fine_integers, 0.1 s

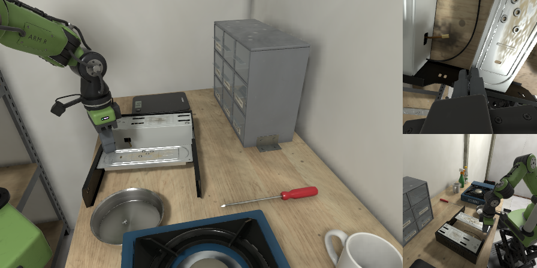R 24 424 932, 0 0 -100, 92 -40 0, 7. Camera 563 84 1335, -48 69 -54, 83 56 -2
2388,42374,93168,-26235,-17269,-12,724

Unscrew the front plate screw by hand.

2372,42346,93156,-26247,-17276,-4,2223
